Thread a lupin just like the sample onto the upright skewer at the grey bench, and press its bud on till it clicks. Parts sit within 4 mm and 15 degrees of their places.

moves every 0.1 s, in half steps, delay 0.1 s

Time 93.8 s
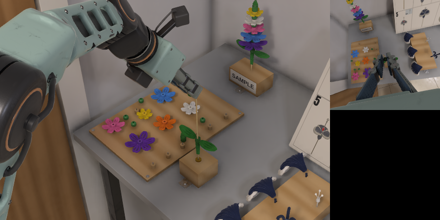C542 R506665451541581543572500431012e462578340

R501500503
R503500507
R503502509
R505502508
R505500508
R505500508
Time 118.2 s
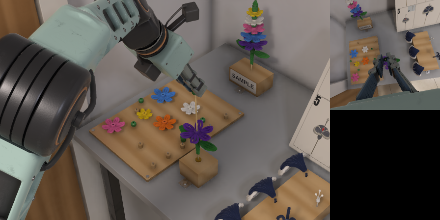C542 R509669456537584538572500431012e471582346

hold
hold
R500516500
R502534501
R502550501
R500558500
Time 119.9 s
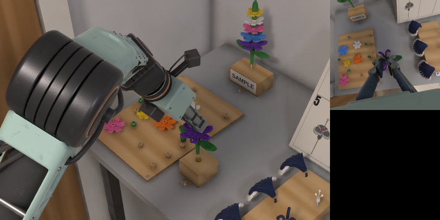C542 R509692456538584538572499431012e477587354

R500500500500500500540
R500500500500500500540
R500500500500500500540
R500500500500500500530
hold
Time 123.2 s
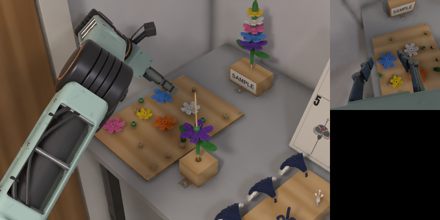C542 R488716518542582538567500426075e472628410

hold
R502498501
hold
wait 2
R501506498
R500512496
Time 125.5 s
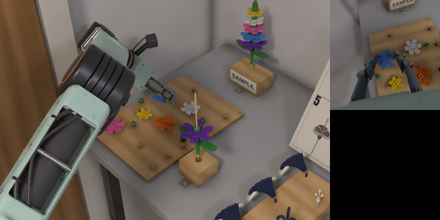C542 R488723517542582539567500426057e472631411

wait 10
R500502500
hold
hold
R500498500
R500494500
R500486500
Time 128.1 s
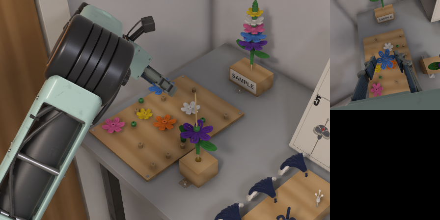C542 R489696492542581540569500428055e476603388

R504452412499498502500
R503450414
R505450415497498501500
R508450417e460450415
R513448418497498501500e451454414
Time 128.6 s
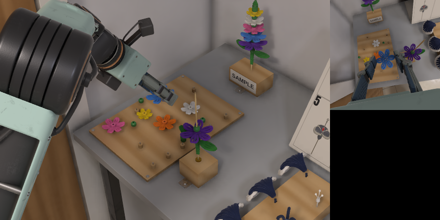C542 R490682468541582541571500430055e469586364

R521448423e445460416
R530450429e432468428
R538458446e444478447
R540468464e472490465
R536478481
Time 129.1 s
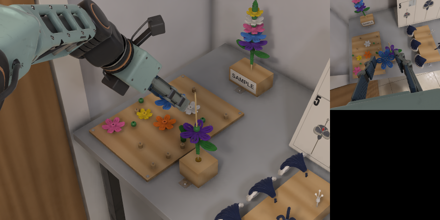C542 R497669450540582541572500430055e453576344

R528486490500498500500
R514494497
R506498499
hold
hold
R510500514
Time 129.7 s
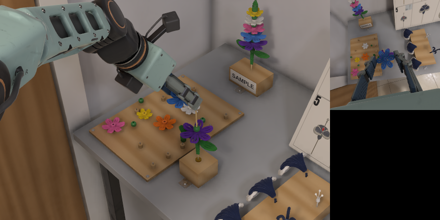C542 R502667448540582542573500431056e454576340

R520500527
R526502534
R524502530
R517502521
R508500513
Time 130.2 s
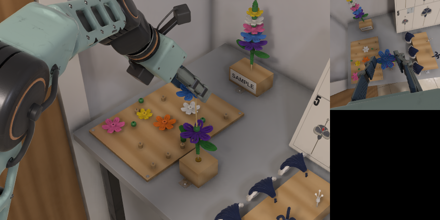C542 R507667454540582541572500431056e463579345

R504500505
R502504501
R500508500
R500510500
R500510500
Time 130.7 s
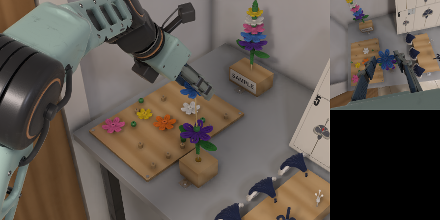C542 R508668456540582541572500431055e465580346

R500510500
R498506499
hold
R500500500
hold
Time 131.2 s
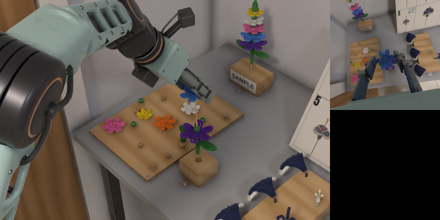C542 R508670456540582541572500431055e465580346

R500504500
R500520500
R500540500
R501560498
R501570498
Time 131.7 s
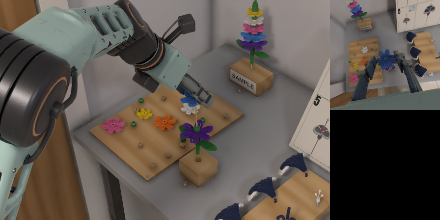C542 R508674456540582541572500431056e466581348

R501564498
R501550498
R498532499
R498520499
hold
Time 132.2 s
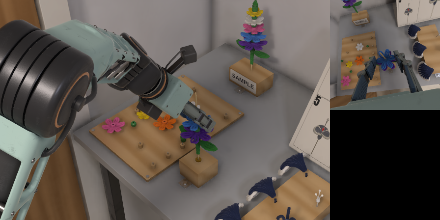C542 R509689456540582541572500431056e470584354

R500502500
hold
hold
hold
R500498500500500500521
hold
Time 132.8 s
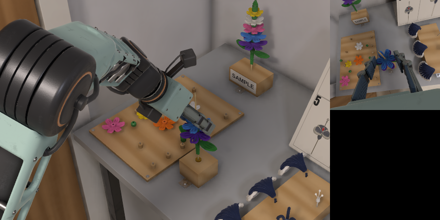C542 R509691456540582541572500431055e470584354

hold
hold
hold
hold
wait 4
R496498495
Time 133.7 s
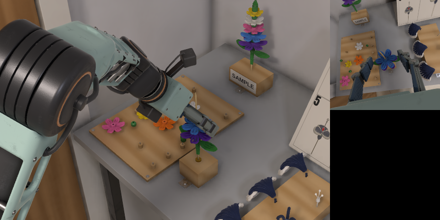C542 R509690456540582541572500431077e470584354

R484488485
R469476478500498500500
R450464489497496501500e463478476
R437460509497494501500e471486486
R433478540499492502500
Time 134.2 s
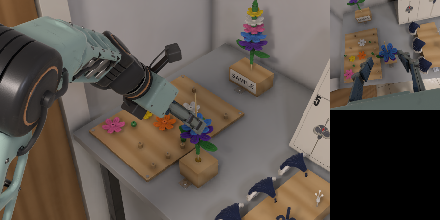C542 R500684453539582542574499433077e464580350

R434502565499492502500
R440522578498492503500
R444532576498492503500
R450540573499490502500
R453548572500490500500
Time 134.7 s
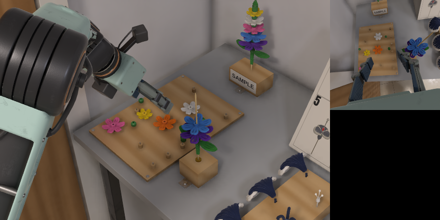C542 R484687470534584543579499438077e468585362

R457556570502492501500
R462562566501492503500
R467568562501492503500
R473570556502492501500
R479564544500492500500e511550553
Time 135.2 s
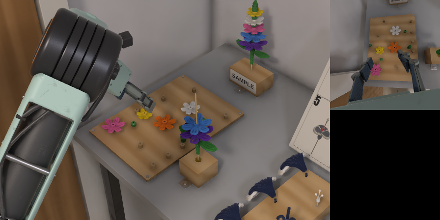C542 R473704489530585544583500444077e474598383

R485554531e510542540
R494538517502498501500
R497526508
R501512503
hold
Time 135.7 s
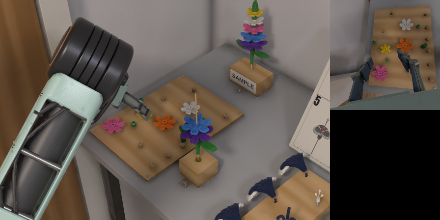C542 R470716495528585545585500447077e475608394

R500500500
hold
R500500500500498500460
R501504498500498500460
R502510497500500500460
R502522497500502500460
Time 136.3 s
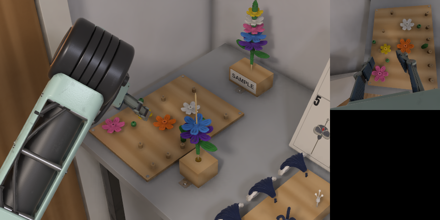C542 R471717495528585545585500448063e475608394

R500530500500500500469
R500532500
R500526500
R498518499
R498512499
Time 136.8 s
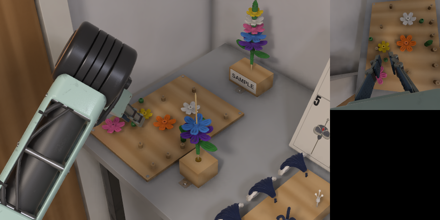C542 R471724494528585545585500447026e476612396

hold
hold
hold
R502500501500500500474
hold
R500500500
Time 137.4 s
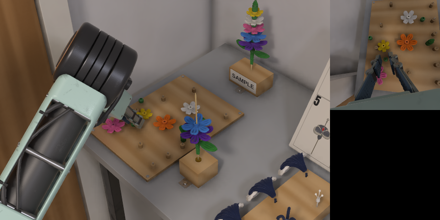C542 R471725494528585545585500447019e476612397

hold
hold
hold
R500492500
R500480500
R502460497500502500500
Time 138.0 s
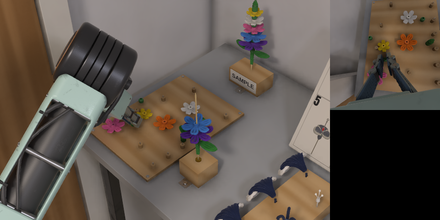C542 R471724494528584546585500447012e476612397

R508442491
R516426479500504500500
R527422465500506500500
R535424456500508500500e505452437
R540428450497508501500
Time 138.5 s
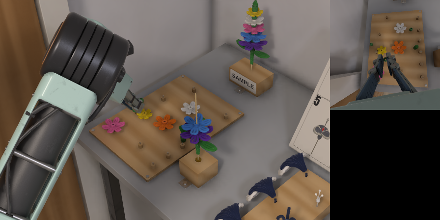C542 R474708490530584545583500445012e475602387

R541432443497508501500
R540432442500508500500
R540432442500510500500
R538434441497510501500
R538434441497508501500
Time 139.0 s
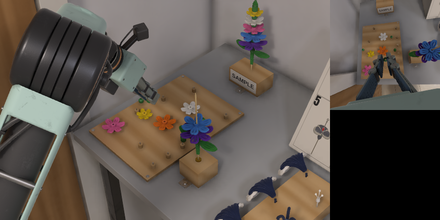C542 R485689475533584543579501439012e472589368

R539434440498508499500
R544434440498508499500
R550438442498508499500e474478438
R551450450499508502500
R551466462499506502500
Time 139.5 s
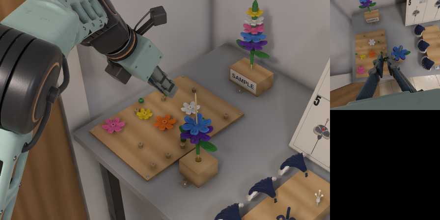C542 R496671459536584540575500433012e463580349

R542480475
R533492486
R522496493
R509498497501502498500
hold
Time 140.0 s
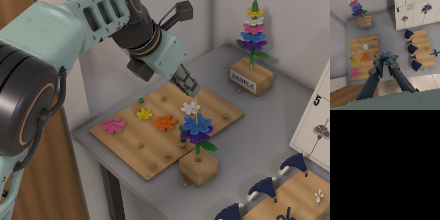C542 R506666452536585539573500431012e464579343

hold
hold
R502502504
R503502507
R505500508
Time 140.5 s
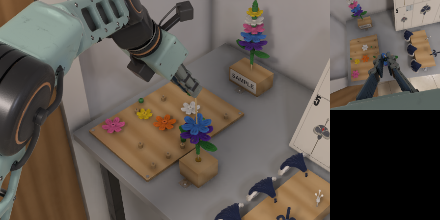C542 R506666452537584539572500431012e463579343

R506500509
R506500509
R506502509
R505500508
R505500508
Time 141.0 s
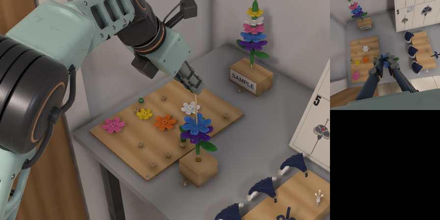C542 R508666454537585539572500431012e466580345

R505502508
R502504504
R500506500
R500508500
R500510500
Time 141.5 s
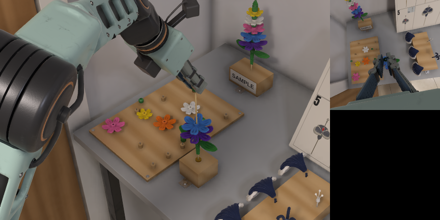C542 R509667456537584539572500431012e468581346

R500510500
R500508500
hold
hold
hold
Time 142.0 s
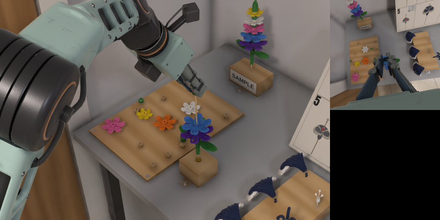C542 R509669456537584539572500431012e468581347

R500518500
R500536500
R500554500
R501562498
R500558500
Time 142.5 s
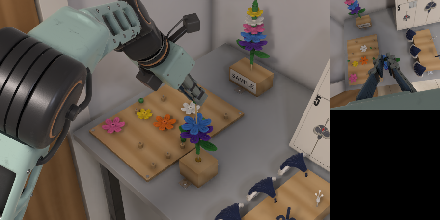C542 R509676456537584538572500431012e470582349

R500544500
R500528500
R500518500
R500508500
hold
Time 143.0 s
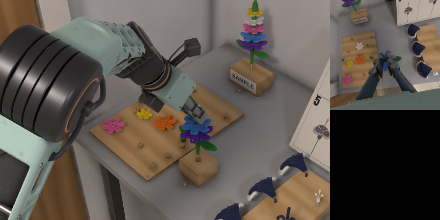C542 R509687456537584539572500431012e472584353

hold
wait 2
R500500500499500502540
R500500500499500502540
R501500498500500500540
R501500498501500498540
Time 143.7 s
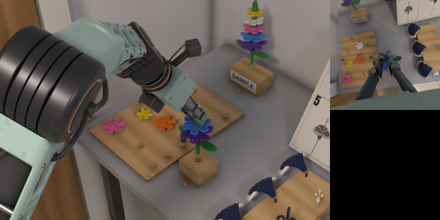C542 R509687456537585538572500431019e473585353

R500500500500500500536
hold
hold
hold
hold
hold
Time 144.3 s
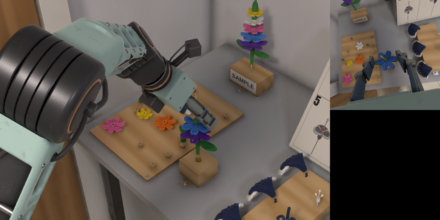C542 R509687456537585538572500431067e473585353

R498498499
hold
R488494492
R469488482
R443488489500502500500
R416496512
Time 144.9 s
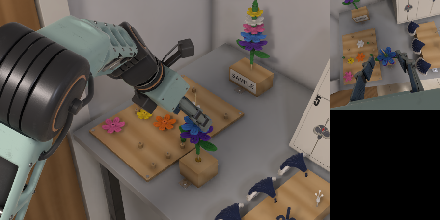C542 R504685453537585538572500431067e469583351

R406514535498502499500e484502540
R414534549498504499500
R424550558499504502500
R433556564
R435560563502502501500
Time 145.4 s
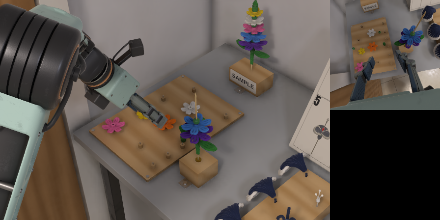C542 R481693465538585536570499429067e466585364

R437560564502504501500
R438556570
R437552571500502500500
R444546564e490558577
R454540553
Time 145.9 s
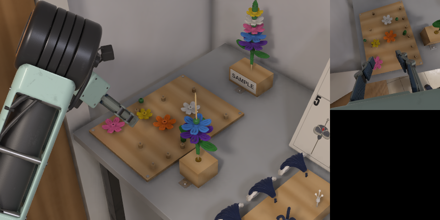C542 R464708484539585535568499426067e467599389

R471532538502500501500
R481526521
R492516509
R498508503
hold
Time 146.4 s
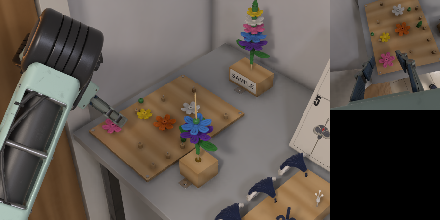C542 R458716491539585535567500426067e465608400

hold
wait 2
R501504498
R502510497
R502518497
R501524498
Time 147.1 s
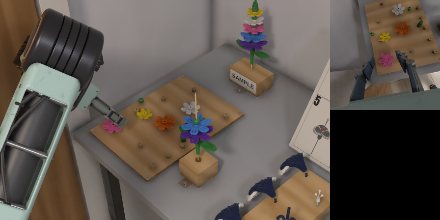C542 R459717491539585535568500426067e465608401

R498526499
R497522501
R500514500
R502508501
hold
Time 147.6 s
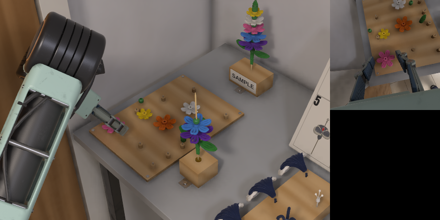C542 R458722491539585535568500426067e465611403

R500502500
hold
hold
R500500500500500500481
hold
hold
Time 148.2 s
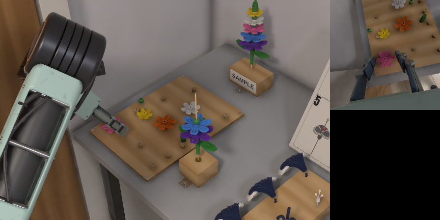C542 R459723491539585535568500426059e465611403

hold
hold
hold
hold
hold
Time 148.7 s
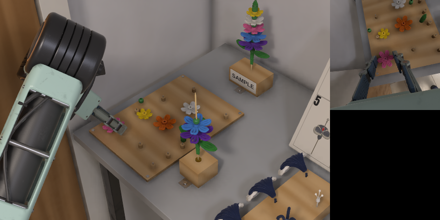C542 R459723491539585535568500426049e465611403

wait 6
R500498500
R500492500
R500484500
R501474498
R507454493
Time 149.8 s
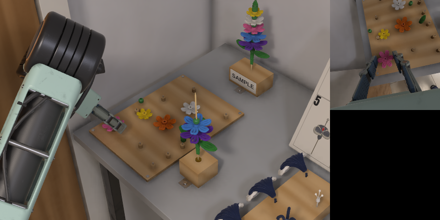C542 R458721491539585535568500426048e465610402

R515434484
R530426469500498500500
R544428457e519448431
R550432449500498500500e518448424
R553436444
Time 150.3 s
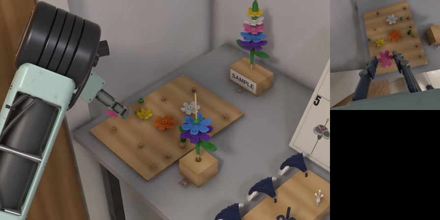C542 R465705484538585536568500427048e467599390

R554438442498498499500
R552438441
R551438443497498501500
R551436443
R551436443500498500500e478466417
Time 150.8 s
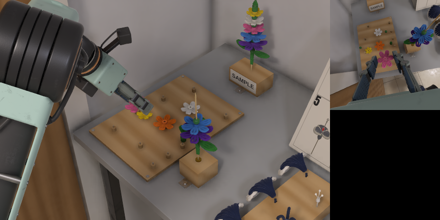C542 R479687469538585537570500429048e466585367

R551436443500498500500e473470420
R558440444497498501500
R561444449497498501500
R558458462
R551472473
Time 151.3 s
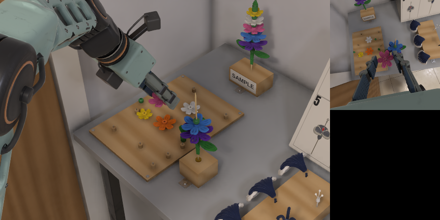C542 R494670453536585537572500431048e458577346

R539484485
R528492490
R515496495
hold
R500500500501500498500
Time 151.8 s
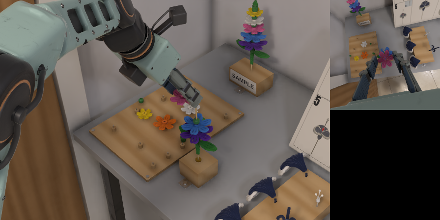C542 R503666449536586537572500431048e459577342

hold
hold
R510500511
R518502524
R521504530
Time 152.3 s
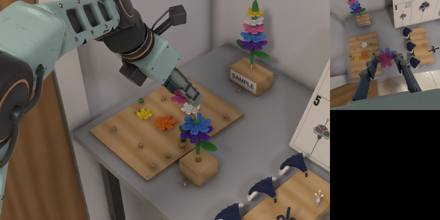C542 R504666449537585538572499431048e460578342

R520502527
R514500519
R510500511
R504502505
R502504501
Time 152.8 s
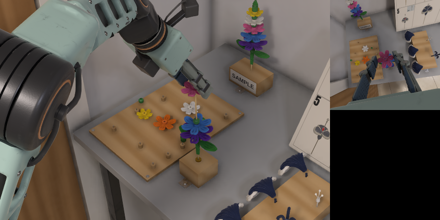C542 R508666455537585537572500431048e467581347

R500508500
R498510499
R500512500
R500510500
hold
